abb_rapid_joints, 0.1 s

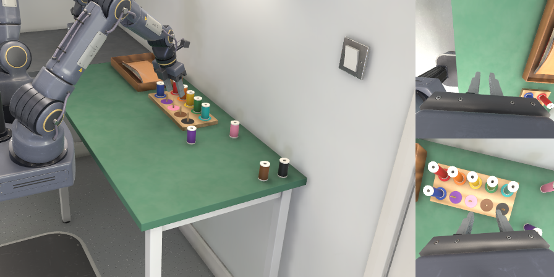R joints -28 46 -3 86 -27 39 23, 562 10 895, 32 12 -94, 33 -94 0, 50. L joints 13 5 -4 114 -22 58 -96, 351 349 932, 0 0 -100, 100 0 0, 20. Torso joints 457. Base. Camera -163 -1472 1617, 44 76 -48, 88 -48 6
T_ROB_R: MoveAbsJ [-27.9,45.8,-3.3,85.9,-27.5,39.4,23.4], vmax, fine, tool0;
T_ROB_R: g_MoveTo 50.0;
T_ROB_L: MoveAbsJ [13.3,4.5,-3.8,113.5,-22.2,57.8,-95.9], vmax, fine, tool0;
T_ROB_L: g_MoveTo 19.9;
Set_torso [456.7];
Set_base [0.0,0.0,0.0];

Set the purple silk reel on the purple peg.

T_ROB_R: MoveAbsJ [-26.0,41.5,-6.1,91.7,-27.8,36.8,25.3], vmax, fine, tool0;
T_ROB_L: MoveAbsJ [13.3,4.5,-3.8,113.6,-22.3,57.8,-95.8], vmax, fine, tool0;
Set_base [0.1,0.1,0.0];
